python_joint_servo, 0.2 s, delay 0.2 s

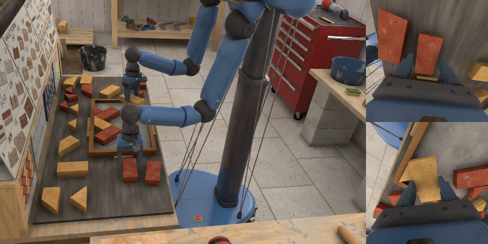R joints -12 3 109 0 -112 56, 439 -142 101, 0 0 -100, 70 71 0, 56. L joints 16 10 95 0 -105 -106, 479 330 72, 0 0 -100, 100 0 0, 66. Torso joints 716. Base. Camera 558 1403 971, -21 -81 -54, -98 19 10
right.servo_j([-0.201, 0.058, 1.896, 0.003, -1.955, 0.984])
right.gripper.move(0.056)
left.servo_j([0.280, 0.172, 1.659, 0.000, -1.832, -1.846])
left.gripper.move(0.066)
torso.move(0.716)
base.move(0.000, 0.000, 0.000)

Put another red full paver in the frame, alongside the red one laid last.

right.servo_j([-0.198, 0.038, 1.839, 0.003, -1.877, 0.981])
right.gripper.move(0.039)
left.servo_j([0.281, 0.167, 1.628, 0.000, -1.796, -1.847])
